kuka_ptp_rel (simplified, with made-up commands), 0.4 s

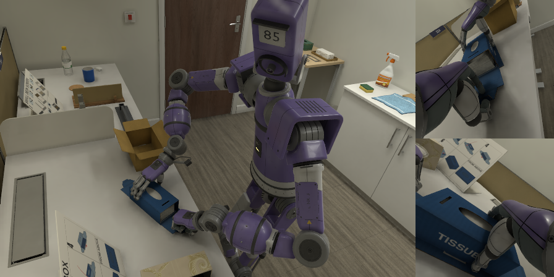R joints 83 46 -117 111 -14 -41 99, 443 -78 873, 27 15 -95, 83 47 31, 95, tips 10 -4 125, 21 108 122, 4 104 126, -11 108 121. L joints 16 47 -40 116 41 -39 -6, 346 102 838, 10 -13 -99, -65 75 -16, 7, tips 17 -31 108, 18 -61 107, 6 -43 75, -10 -40 66. Torso joints 513. Base. Camera 539 805 1769, -28 -77 -57, -95 29 8

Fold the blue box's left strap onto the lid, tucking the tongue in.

R: GRIP(80.0)
L: PTP_REL {A1 1.74, A2 -0.48, A3 1.19, A4 4.04, A5 -0.58, A6 -4.23, A7 2.70}
L: GRIP(2.9)
L: SET_thumb({thumb_x 0.9, thumb_y -1.0, thumb_z -0.5})
